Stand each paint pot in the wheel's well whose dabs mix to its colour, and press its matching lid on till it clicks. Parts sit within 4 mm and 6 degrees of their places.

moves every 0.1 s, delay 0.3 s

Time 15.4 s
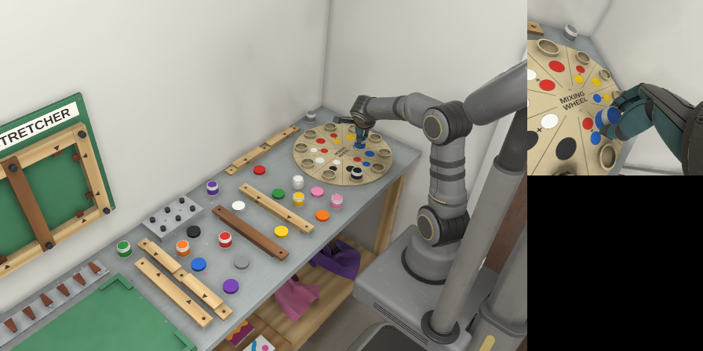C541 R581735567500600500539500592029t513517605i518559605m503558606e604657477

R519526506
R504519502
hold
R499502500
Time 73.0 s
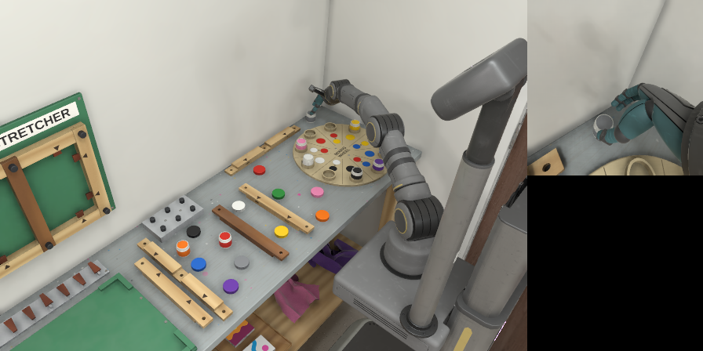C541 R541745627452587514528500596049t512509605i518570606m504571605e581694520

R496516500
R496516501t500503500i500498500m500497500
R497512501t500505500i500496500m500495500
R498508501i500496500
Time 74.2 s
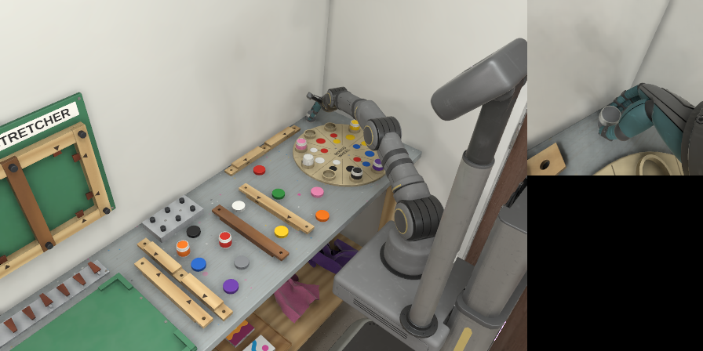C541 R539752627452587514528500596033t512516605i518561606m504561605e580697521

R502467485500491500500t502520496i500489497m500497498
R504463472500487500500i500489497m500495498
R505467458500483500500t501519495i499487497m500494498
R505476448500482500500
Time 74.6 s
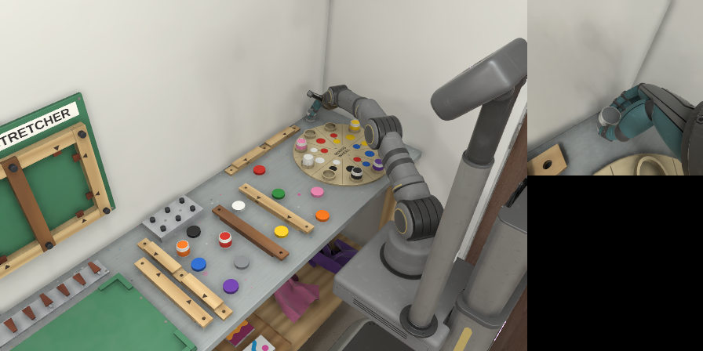C541 R539747627452587513525500597031t513516605i518559606m504559605e582693520

R504486442500481500500e541460470
R504492439499481500500
R505496439499481500500
R505498439499481500500
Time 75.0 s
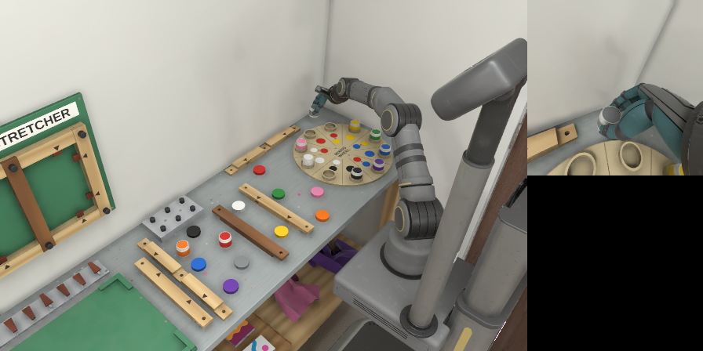C541 R541737611450586503506499600029t512517604i518560606m504560605e594676511

R505500439499481500500
R505500439499481500500
R505500439500481500500
R505500440500481500500
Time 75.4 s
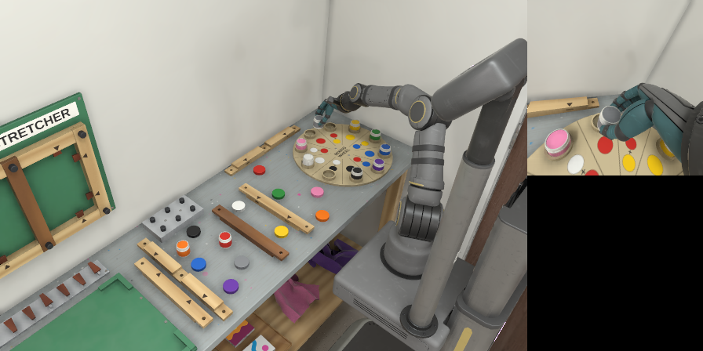C541 R544735589451587492483499599029t512517604i518560606m504560605e607667501

R505501440499481500500
R505502440499481500500
R505509443499480501500
R504516450499481501500
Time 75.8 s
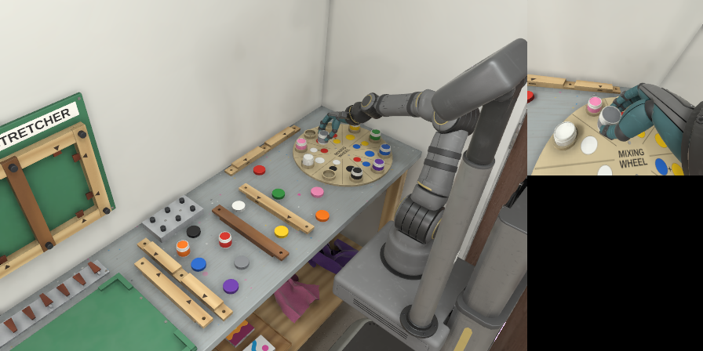C541 R546736567454587481461499592029t512517604i518560606m504560605e617664490

R502523467499486501500
R501524484
R500517496
hold
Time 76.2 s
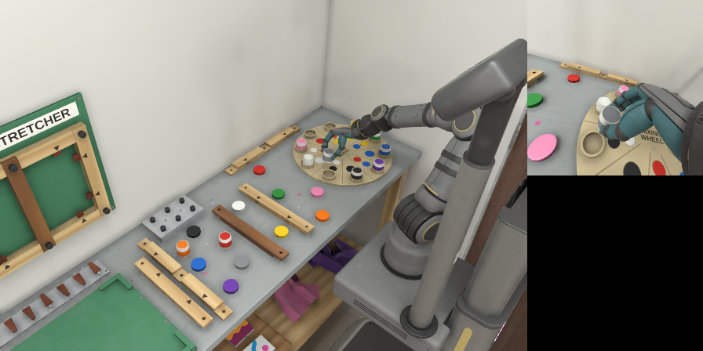C541 R549740547460587471441499581029t512517604i518560606m504560605e626665485

hold
R500500501
hold
hold
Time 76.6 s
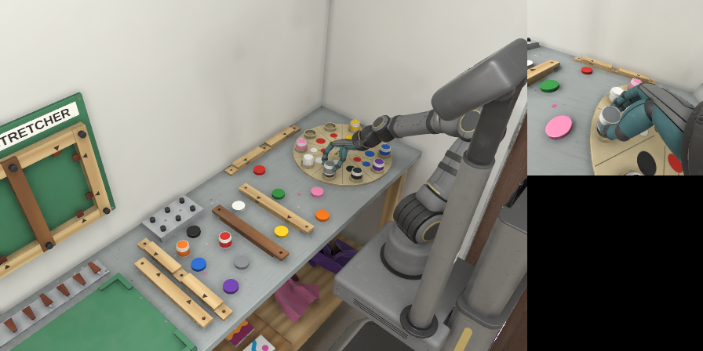C541 R549745545460586469438500578029t512517604i518560606m504560605e628667487

hold
hold
R500500502
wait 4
R500501500
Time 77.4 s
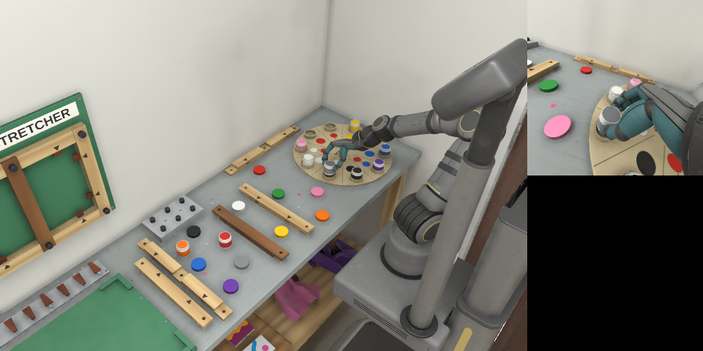C541 R549745545460586469438500578029t512517604i518560606m504560605e628668487

R500504500
R500505500
R500506501
R500506501
R500507500
R500507500
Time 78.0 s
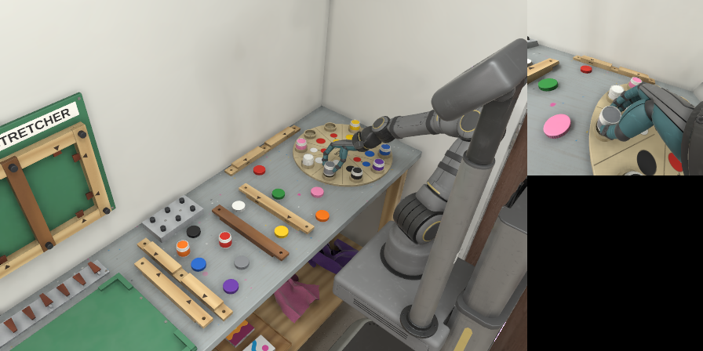C541 R549747545460587469438500578029t512517604i518560606m504560605e628668488

R499507500t501513498i500490498m500496499
Rt500504500i500497500m500499500
Rt500499500i500501500m500501500
Rt500499500i500502500m500502500
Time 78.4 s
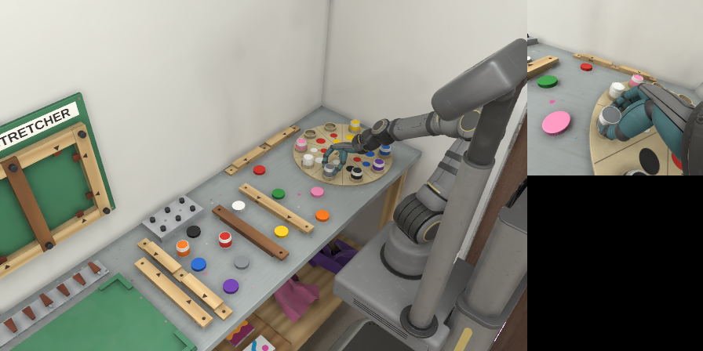C541 R549749545460586469438500578029t512517604i518559606m504559605e629669490

Rt500499500i500502500m500503500
Rt500498500i500503500m500503500
Rt500494499i500507499m500506500
Rm500506500
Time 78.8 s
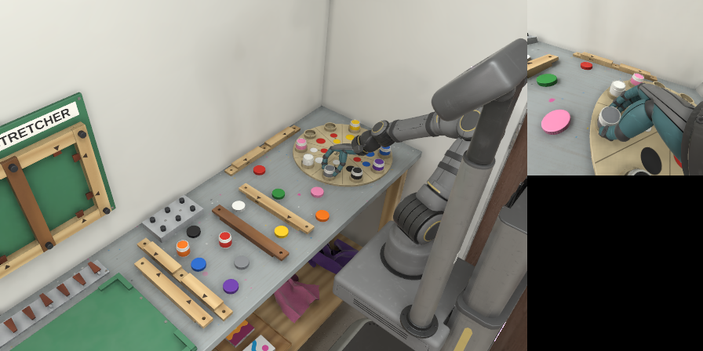C541 R549750545460587469438499578033t512515605i518561606m504560605e629670490

Rt500497500
hold
hold
hold
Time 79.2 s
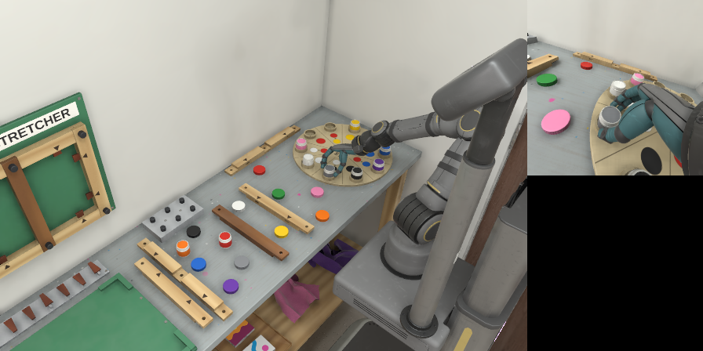C541 R549750545460587469438500578044t512510604i518567605m504567605e629670490

R498488500501497499500
R494476497501494498500t501498500i500502500m500503500
R482469486503489496500
R468471474504484495500
